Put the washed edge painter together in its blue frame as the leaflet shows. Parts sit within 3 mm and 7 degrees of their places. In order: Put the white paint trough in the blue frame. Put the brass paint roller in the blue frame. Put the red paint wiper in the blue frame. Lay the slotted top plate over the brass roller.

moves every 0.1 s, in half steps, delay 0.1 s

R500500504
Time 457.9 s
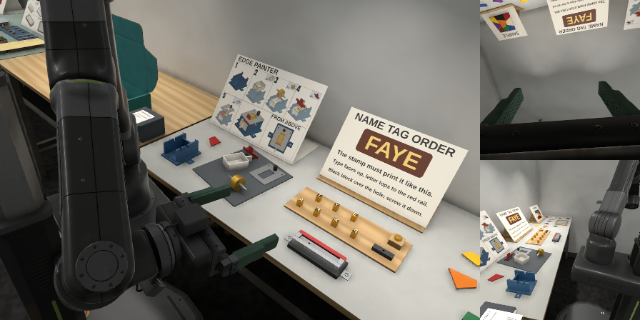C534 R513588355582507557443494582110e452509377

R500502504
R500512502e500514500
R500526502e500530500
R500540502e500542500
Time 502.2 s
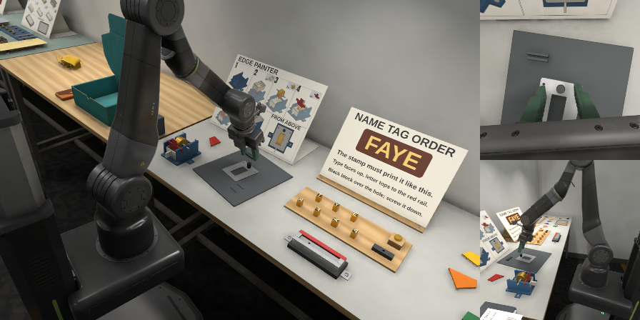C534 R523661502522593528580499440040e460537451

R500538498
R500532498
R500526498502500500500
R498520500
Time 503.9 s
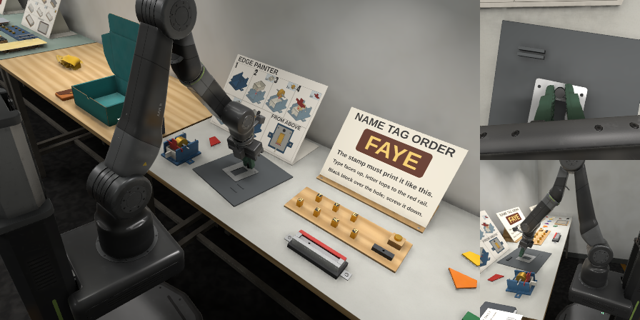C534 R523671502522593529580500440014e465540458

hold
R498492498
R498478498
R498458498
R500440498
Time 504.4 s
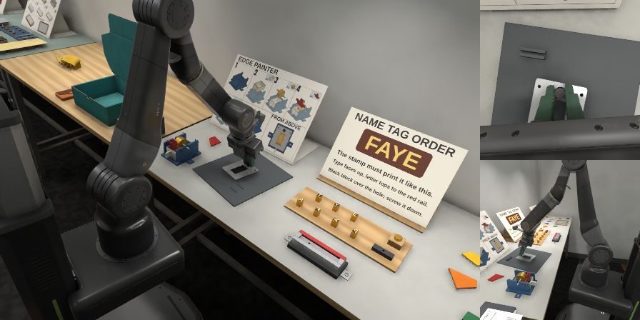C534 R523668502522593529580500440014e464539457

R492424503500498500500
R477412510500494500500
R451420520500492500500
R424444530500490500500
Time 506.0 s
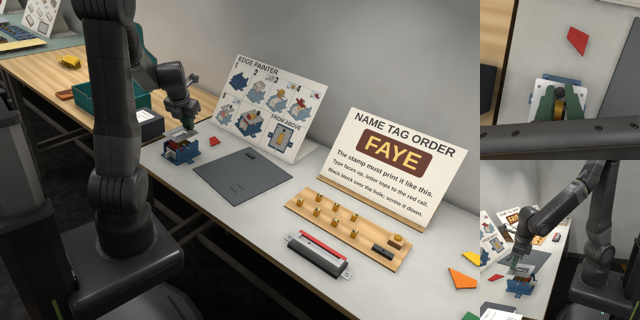C534 R468651525516593533590500457014e439532442

hold
hold
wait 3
R504500500
hold
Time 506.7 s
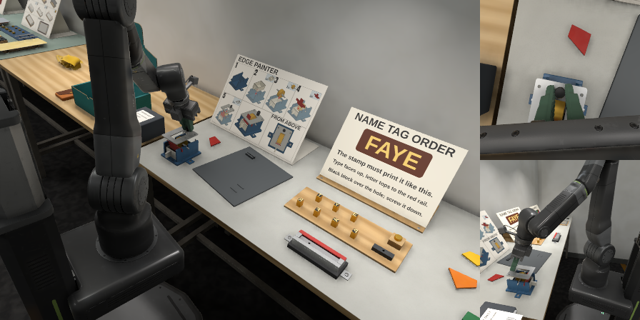C534 R468652525516593533590500457014e439533444

hold
R500498498
hold
R500500498
R500504500
R500506500
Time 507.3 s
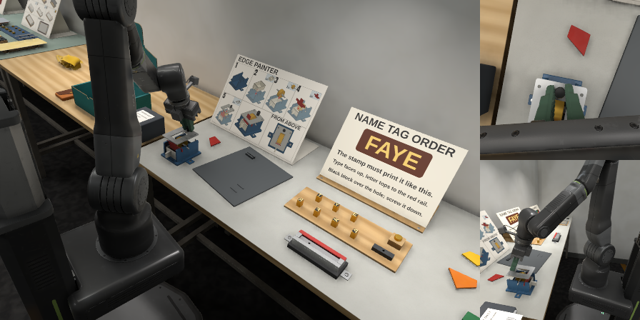C534 R468652525516593533590500457014e439533444

R500508500
R500510498
R500510498
R502510500
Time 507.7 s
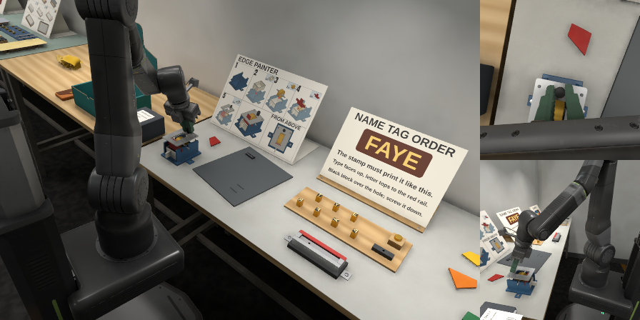C534 R468654525516593533590500457014e439533446

R502510500
R500510500
R500510500
R500510500
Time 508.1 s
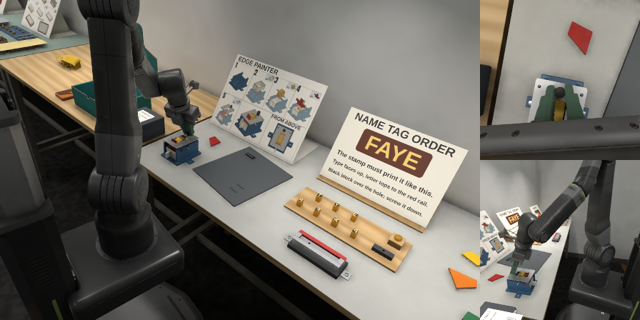C534 R468656526516593533590500457014e439533448

R502508498
R500506498
R500504498
hold
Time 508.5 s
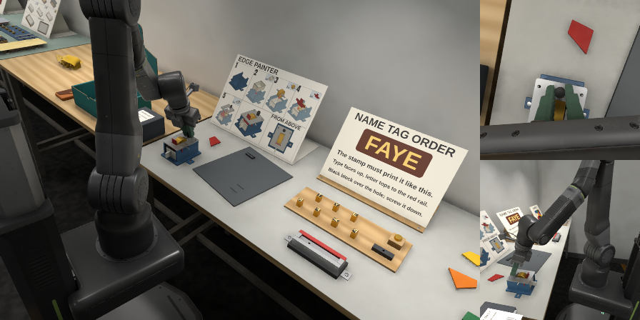C534 R468658526516593533590500457014e439534450

hold
R500500498500498500512
hold
hold
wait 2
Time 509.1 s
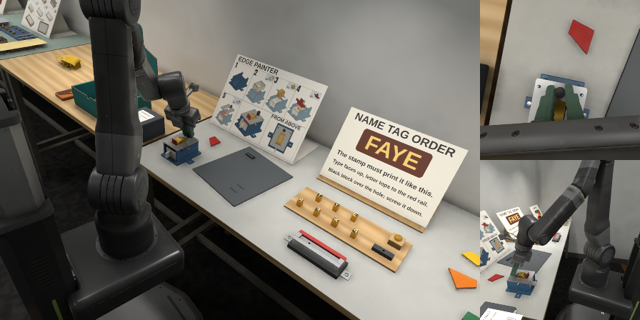C534 R468658526516593533590500457014e439534450

hold
R502490500
R502476500
R500454498
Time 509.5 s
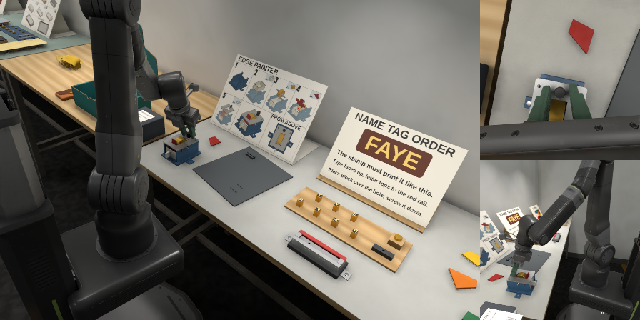C534 R468658526516593533590500457026e439534449

R498436494
R493424480500500500540
R487420463500502500540
R482426447500500500540
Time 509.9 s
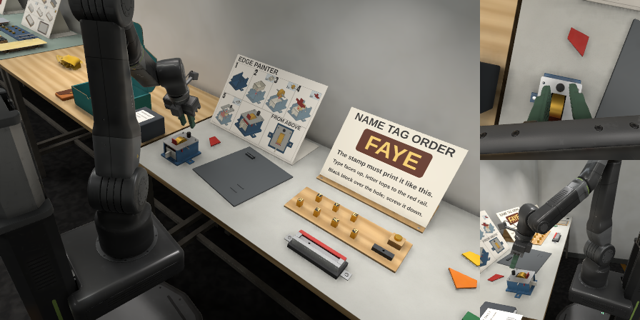C534 R468645524516593533590500457026e438532437

R478444441500500500540
R480462445500500500540
R485474457498500500540
R490484473498500502538
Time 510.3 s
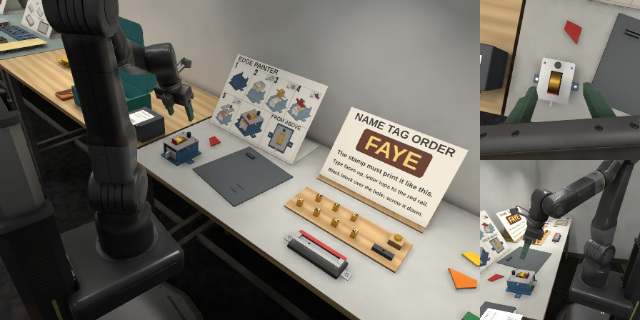C534 R463633513516593533590500457072e437531416

R495494488
R500498498500500500500
hold
hold
